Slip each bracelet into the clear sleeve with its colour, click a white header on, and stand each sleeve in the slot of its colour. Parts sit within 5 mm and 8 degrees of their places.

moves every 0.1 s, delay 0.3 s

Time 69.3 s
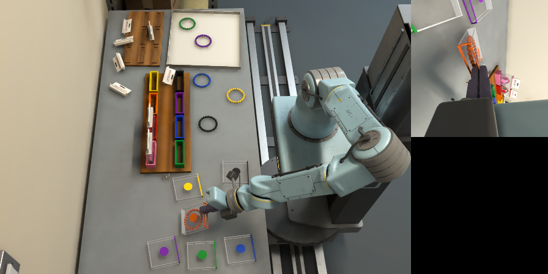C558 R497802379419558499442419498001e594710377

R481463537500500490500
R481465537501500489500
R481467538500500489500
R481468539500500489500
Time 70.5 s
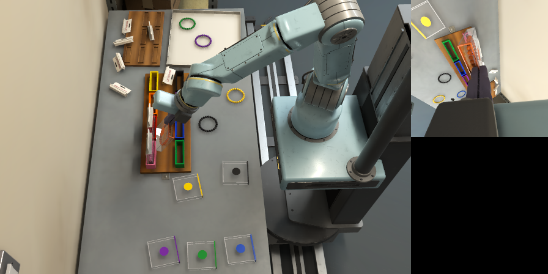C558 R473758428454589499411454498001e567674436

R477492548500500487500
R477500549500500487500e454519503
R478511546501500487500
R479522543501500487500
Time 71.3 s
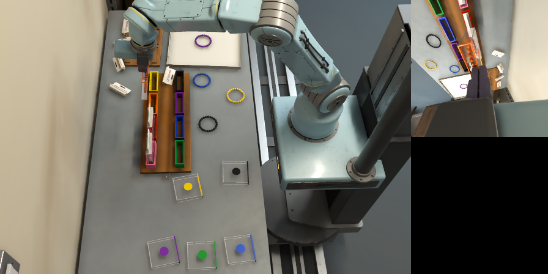C558 R454757469492600500400492498001e531688443

R497551509500500498500
R498545506
R499534502
R500522501500500500500
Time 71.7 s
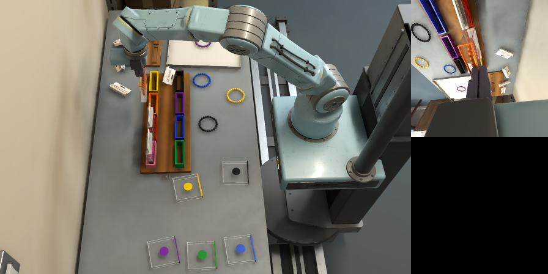C558 R451778477500600500400500498001e519699444

R500510500
R500503500
hold
hold
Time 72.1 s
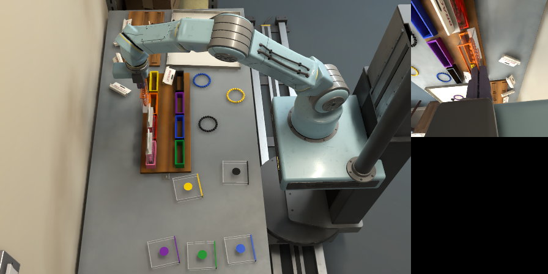C558 R451792478501600500400501498001e515703445

R505500503502500499500
R510500506503500499500
R512500507
R511501507502501499500
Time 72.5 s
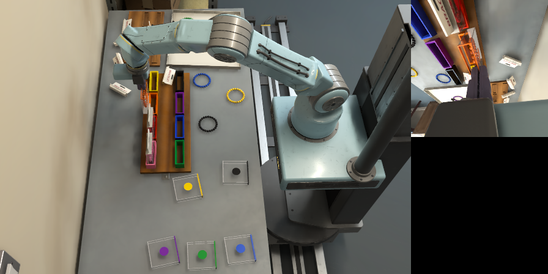C558 R451792479501600501400501498001e515703445

R506505504
R502509501501500500500
R500514501
R500517501e492509497
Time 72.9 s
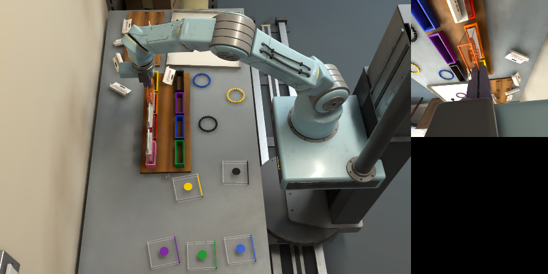C558 R455793481502600504400502499001e516701444

R500517500
R500513500
R500506500
R500502500
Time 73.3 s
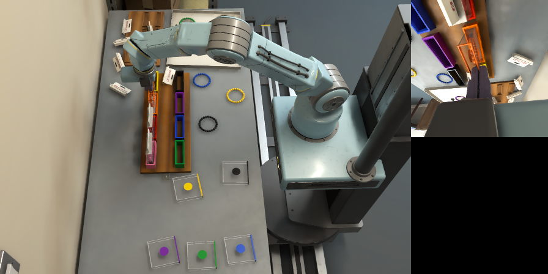C558 R456800481502600504400502498001e514704443

R500501500
hold
R500501500500500500510
R500501500500500500507
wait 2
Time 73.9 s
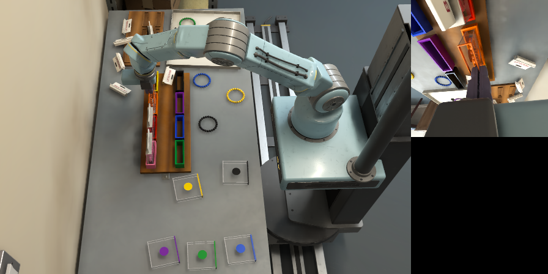C558 R456801481502600504400502499001e513705444

R500499500
R500496500
R501492499
R501486499
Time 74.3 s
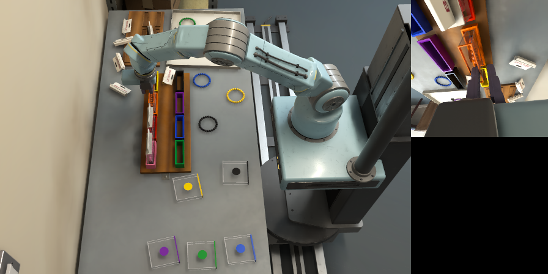C558 R456801481502600504400502499013e513705444

R500481501500501501540
R503479505501511502540
R507482509501522504540
R509491512501532506540e507496489
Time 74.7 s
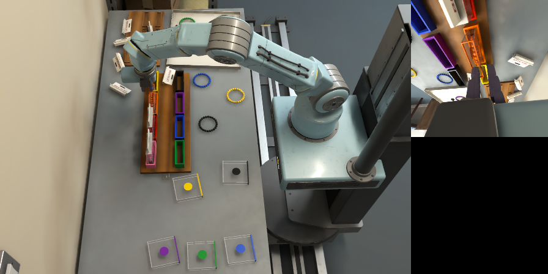C558 R456796481501600504400501499017e516702444

R511500516501539507531e502502486
R512507516501541507500e499505486
R512510517500541508500e497506488
R512513517499542509500e495508490
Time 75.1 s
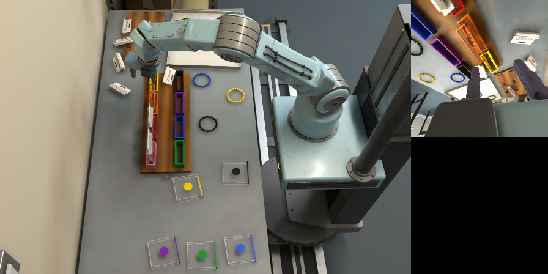C558 R460791486496600506410493543070e519700440

R512516517498541509500e494510491
R512519517498541509500e492513492
R512521517497540509500e489515494
R511524516496538510500e488516496
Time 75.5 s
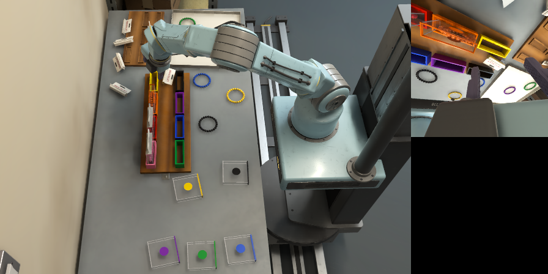C558 R465797493488599510454485587072e517703435

R510526515496534509500
R507523509498522506500
R504517504499511503500
R502509502499504501500
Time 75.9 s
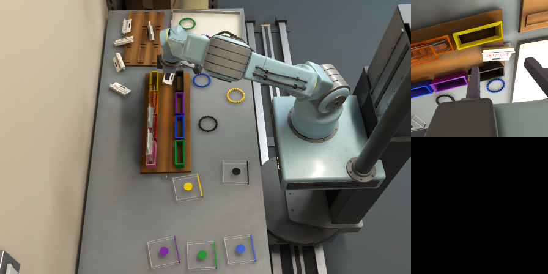C558 R470807500481597514511488599072e512710434

hold
R499500500500500500500
hold
hold
